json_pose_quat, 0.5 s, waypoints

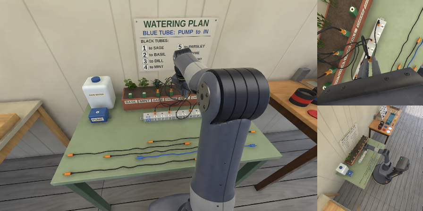R 570 -50 196, 16 -20 -97, -76 -65 1, 12. Base. Head -6 41. Camera 25 145 609, 75 -7 -66, -10 -100 0
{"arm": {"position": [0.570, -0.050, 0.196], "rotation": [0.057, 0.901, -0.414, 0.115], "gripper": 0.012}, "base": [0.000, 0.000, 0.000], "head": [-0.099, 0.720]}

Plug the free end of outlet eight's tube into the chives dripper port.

{"arm": {"position": [0.619, -0.148, 0.202], "rotation": [0.114, 0.889, -0.352, 0.269], "gripper": 0.000}}
